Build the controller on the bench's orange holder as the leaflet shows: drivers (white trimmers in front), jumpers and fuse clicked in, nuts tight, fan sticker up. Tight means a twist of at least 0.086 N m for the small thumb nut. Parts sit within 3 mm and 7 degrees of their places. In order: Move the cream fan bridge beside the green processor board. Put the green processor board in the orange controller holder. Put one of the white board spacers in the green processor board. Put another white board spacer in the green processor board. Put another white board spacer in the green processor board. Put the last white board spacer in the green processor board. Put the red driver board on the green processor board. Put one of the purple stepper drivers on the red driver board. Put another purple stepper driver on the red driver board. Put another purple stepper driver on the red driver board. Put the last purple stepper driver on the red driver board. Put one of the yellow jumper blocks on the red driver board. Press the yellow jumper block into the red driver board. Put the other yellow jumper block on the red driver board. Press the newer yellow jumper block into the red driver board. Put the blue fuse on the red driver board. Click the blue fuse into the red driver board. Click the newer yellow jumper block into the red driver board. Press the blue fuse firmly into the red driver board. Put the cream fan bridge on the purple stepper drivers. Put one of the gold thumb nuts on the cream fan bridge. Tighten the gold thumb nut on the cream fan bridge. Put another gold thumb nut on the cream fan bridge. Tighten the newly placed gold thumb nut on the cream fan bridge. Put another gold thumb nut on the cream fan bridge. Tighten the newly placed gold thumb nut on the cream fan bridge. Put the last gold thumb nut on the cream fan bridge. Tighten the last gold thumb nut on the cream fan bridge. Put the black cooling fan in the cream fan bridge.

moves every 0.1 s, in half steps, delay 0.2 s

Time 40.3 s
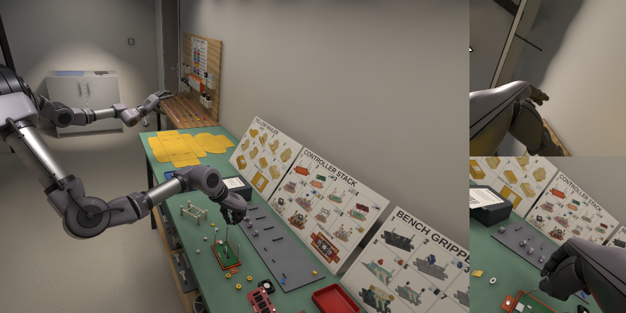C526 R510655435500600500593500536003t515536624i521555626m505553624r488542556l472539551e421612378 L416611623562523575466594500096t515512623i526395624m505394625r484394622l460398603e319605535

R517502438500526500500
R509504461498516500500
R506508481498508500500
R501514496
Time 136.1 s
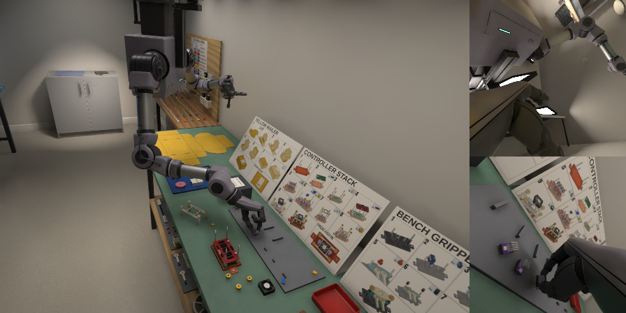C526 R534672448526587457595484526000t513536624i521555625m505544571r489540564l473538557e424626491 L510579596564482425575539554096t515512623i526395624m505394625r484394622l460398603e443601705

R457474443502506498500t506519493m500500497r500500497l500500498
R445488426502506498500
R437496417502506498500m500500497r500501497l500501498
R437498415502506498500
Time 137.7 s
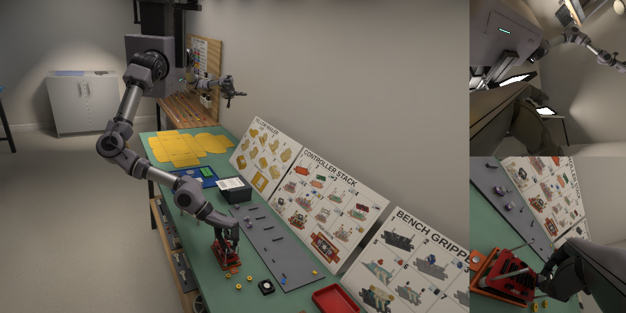C526 R510667417525586456597481517000t513535624i521555625m505545563r488542556l472540551e404607465 L510579596564482425575539554096t515512623i526395624m505394625r484394622l460398603e443601705

R507504505490506515500
R504506501493504509500
R504508500
R504504500
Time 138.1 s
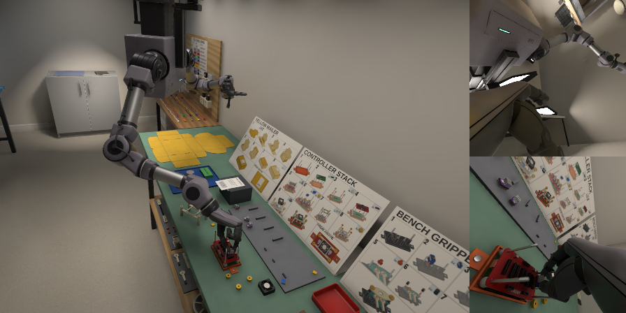C526 R511667417513585448599493514000t514535624i521555625m505545563r488542556l472540551e408612469 L510579596564482425575539554096t515512623i526395624m505394625r484394622l460398603e443601705

hold
R500502500503500496500
R498502500505500491500t507520492r500501500l500501500
R494502499506500487500
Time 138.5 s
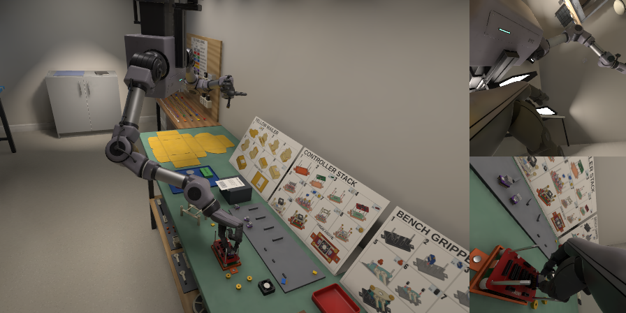C526 R511668417513584448599493514000t513535624i521555625m505545563r488542556l472540551e409613470 L510579596564482425575539554096t515512623i526395624m505394625r484394622l460398603e443601705

R492504497508500483500
R492508499
R496510500
hold
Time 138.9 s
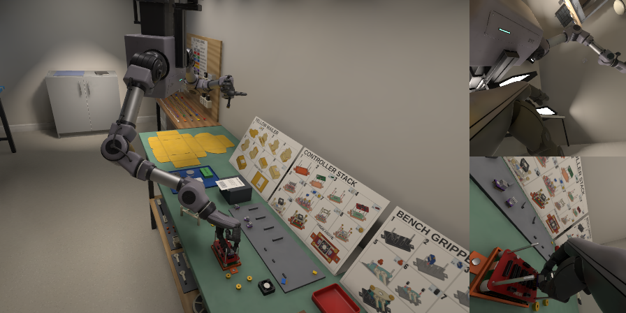C526 R511668417521585452598483514000t514536624i521556625m505545563r488543556l472540551e406611469 L510579596564482425575539554096t515512623i526395624m505394625r484394622l460398603e443601705

hold
R496508500t508523491i498478489
Rt508525490i498476488
R496510502i498475488
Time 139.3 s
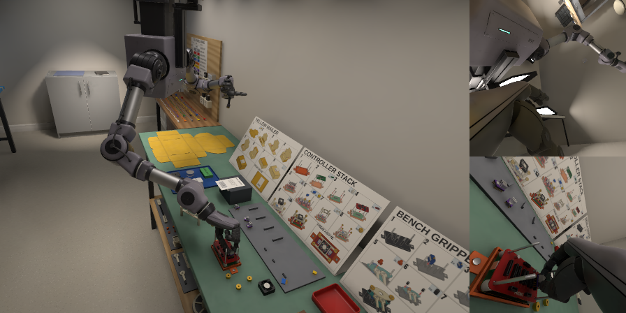C526 R511668417522585452598483514000t513536624i521556625m505545563r488543556l472540551e406611469 L510579596564482425575539554096t515512623i526395624m505394625r484394622l460398603e443601705

R496512502t509525490
R496514502i498475487
R494516503
R494516503
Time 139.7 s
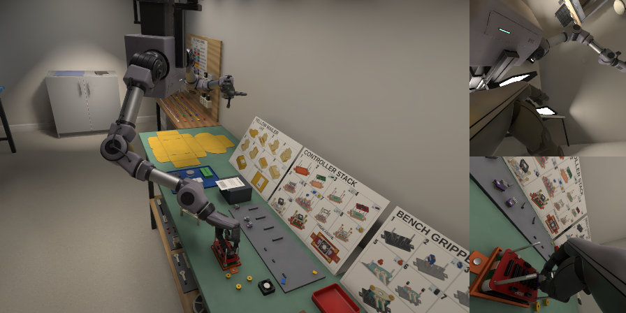C526 R511669417522585452597482514000t513536624i521556626m505545563r488543556l472540551e406611469 L510579596564482425575539554096t515512623i526395624m505394625r484394622l460398603e443601705

R494518503
hold
hold
hold
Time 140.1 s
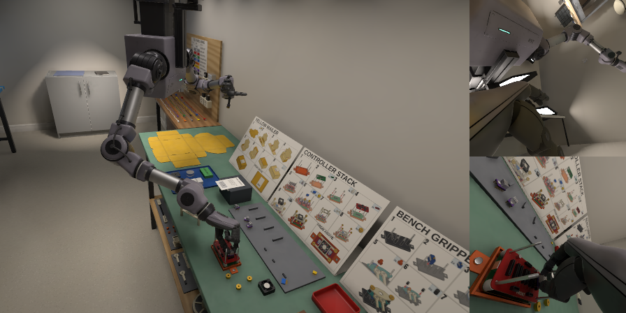C526 R510669417522585452597482514000t513536624i521555626m505545563r488543556l472540551e406612470 L510579596564482425575539554096t515512623i526395624m505394625r484394622l460398603e443601705

hold
R496512502
hold
R498508500
R498502498
R500496498
R500494500
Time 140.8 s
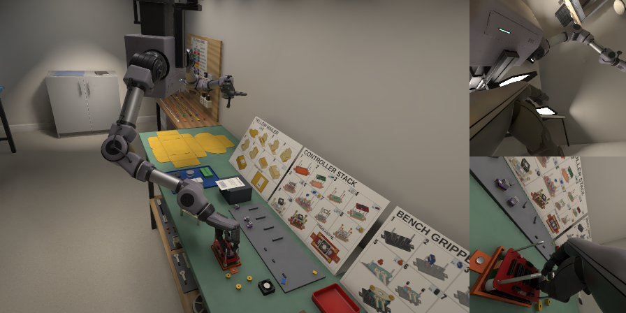C526 R510670417522585452598483514000t513536624i521555625m505545563r488543556l472540551e406612470 L510579596564482425575539554096t515512623i526395624m505394625r484394622l460398603e443601705

R502494500
hold
hold
R500498500
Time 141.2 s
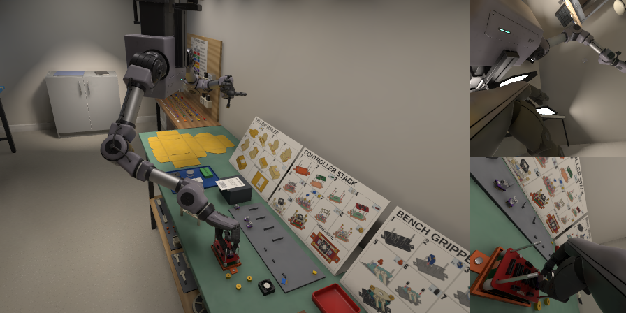C526 R510669417522585452598483513000t515535624i521555625m505545563r488543556l472540551e406611469 L510579596564482425575539554096t515512623i526395624m505394625r484394622l460398603e443601705

hold
hold
hold
R500504500t509526489
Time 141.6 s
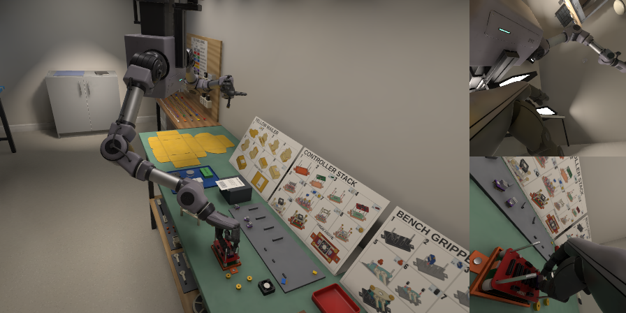C526 R510669417522585452598483514000t515535624i521555625m505545563r488543556l472540551e406611469 L510579596564482425575539554096t515512623i526395624m505394625r484394622l460398603e443601705

R500508500t507520492i498481491
Rt502507498i499493498
Rt499500500i500501500
Rt500499500
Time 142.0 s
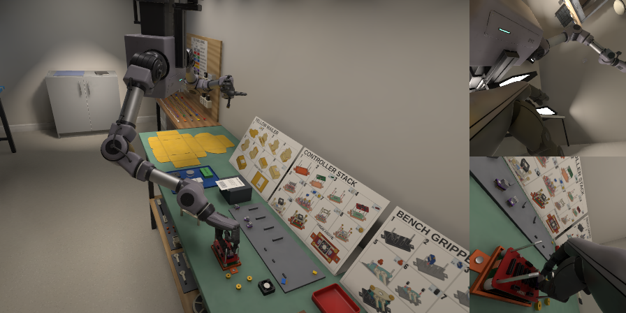C526 R510669417522585452598483514000t515535624i521555626m505545563r488543556l472540551e406611469 L510579596564482425575539554096t515512623i526395624m505394625r484394622l460398603e443601705

hold
Rt501499500i500501500
Rt501497500i500503500
Rt501496500i500504500
Rt501496500
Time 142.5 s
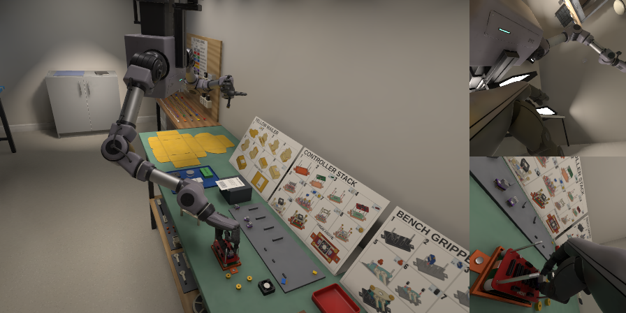C526 R510669417522585452598483514004t514533624i521558626m505545563r488543556l472540551e406612470 L510579596564482425575539554096t515512623i526395624m505394625r484394622l460398603e443601705

Rt501496500i500501500
hold
hold
hold
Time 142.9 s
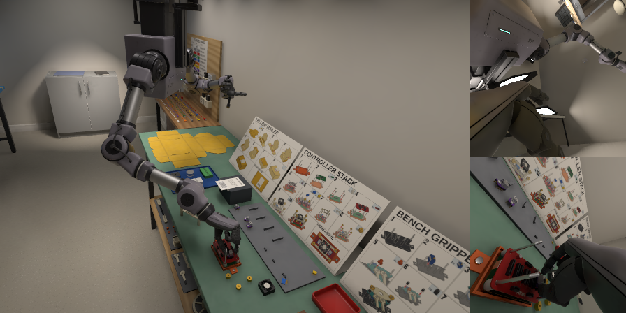C526 R510669417522585452598483513009t515529624i522561626m505545563r488543556l472540551e406612470 L510579596564482425575539554096t515512623i526395624m505394625r484394622l460398603e443601705

R500490500t500501500
R500478500
R500458498t500502500i500501500m500499503r500499503l500499502
R500446498t500501500i500503500m500499507r500498506l500499504
R502452500m500498507r500497507l500499504
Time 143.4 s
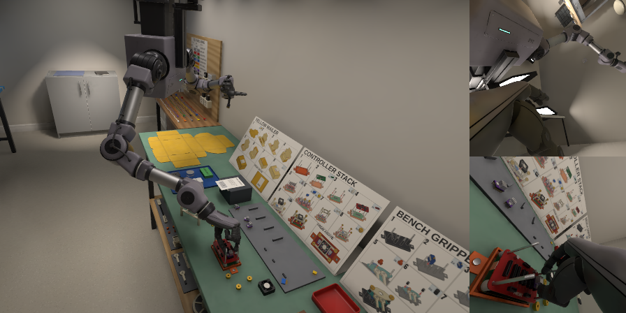C526 R510667417522585452598483513009t515528624i522561626m505545563r488543556l472540551e405610468 L510579596564482425575539554096t515512623i526395624m505394625r484394622l460398603e443601705

R500468502m500500506r500498506l500499505
R503486510502500500500m500500505r500499504l500499504
R509498521504498501500r500500503l500499504
R519506542508496503500l500499502
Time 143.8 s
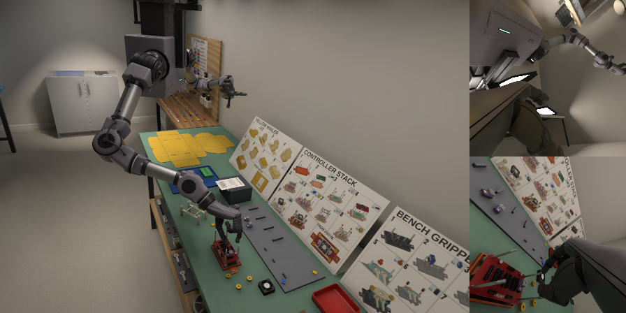C526 R510658417522585452598483513009t515529624i522563626m505543571r489540563l473539556e402604463 L510579596564482425575539554096t515512623i526395624m505394625r484394622l460398603e443601705

R527510559513496504500
R536514578515496506500
R539516590517494506500
R542518598519492508500
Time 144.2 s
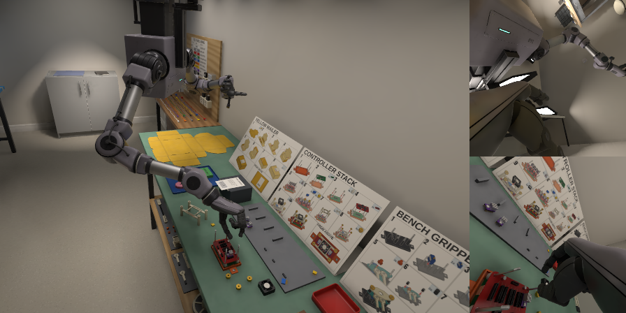C526 R514659426521588458598484515009t515529624i522564626m505543574r489540566l473538559e404608466 L510579596564482425575539554096t515512623i526395624m505394625r484394622l460398603e443601705

R542518594517492508500
R539520586515494508500
R531526571513496506500
R522526548511496505500
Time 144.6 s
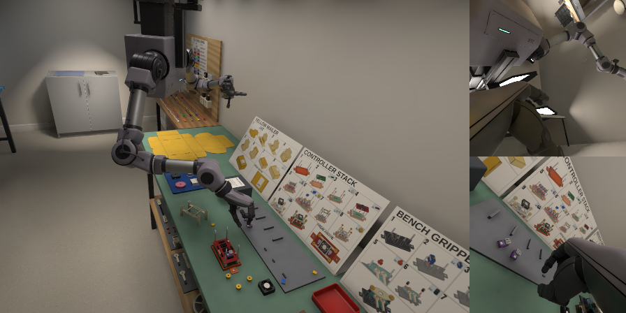C526 R523663446518594470598487518009t515529624i522564626m505543574r489540566l473538559e413619478 L510579596564482425575539554096t515512623i526395624m505394625r484394622l460398603e443601705

R514522531506498503500
R506512513
R500506504
hold
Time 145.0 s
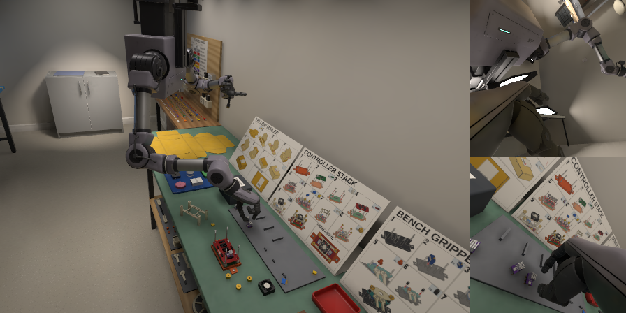C526 R528668458515596477598489519009t515529624i522564626m505543574r489540566l473538559e421625487 L510579596564482425575539554096t515512623i526395624m505394625r484394622l460398603e443601705

hold
R504512501502498500500
R507524505
R505524505500498500500
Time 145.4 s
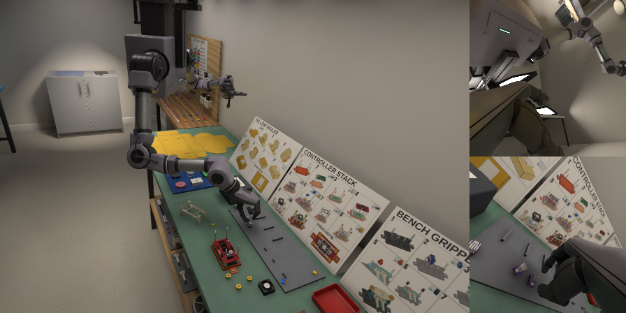C526 R528669458515596478598490519009t515529624i522564626m505543574r489540566l473538559e421625488 L510579596564482425575539554096t515512623i526395624m505394625r484394622l460398603e443601705

R502518504i500497500
R502512502t500504501i500494500
R502508500
Rt500505500i500494500
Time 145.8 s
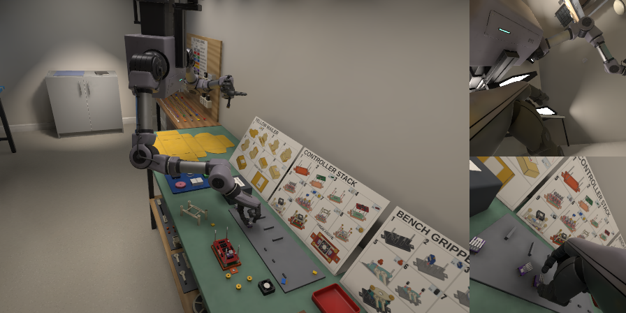C526 R529673459515596478597490520009t515529624i522563626m505543574r489540566l473538559e423626490 L510579596564482425575539554096t515512623i526395624m505394625r484394622l460398603e443601705

Rt500506500i499494500
Rt500507499i500499499
Rt500503499i499496498
Rt501509497i499488496m500500499r500500499l500500499
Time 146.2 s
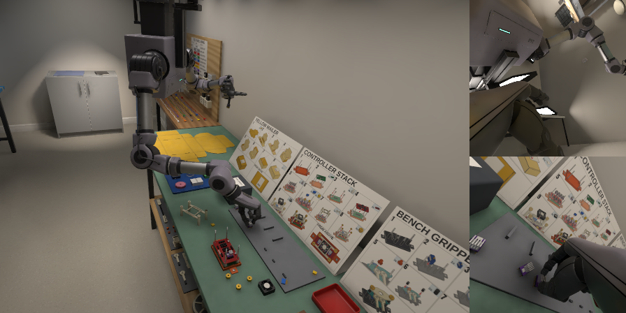C526 R529674459515596478597490520002t515533625i521558627m505543574r489540566l473538559e423626490 L510579596564482425575539554096t515512623i526395624m505394625r484394622l460398603e443601705

R500492500t502515494i498480492m500500497r500500497l500500497
R498480498t503520492i498477490
R495462489t504521492i498479490m500500497r500500497
R487446477t505521492m500500497r500500497l500500498
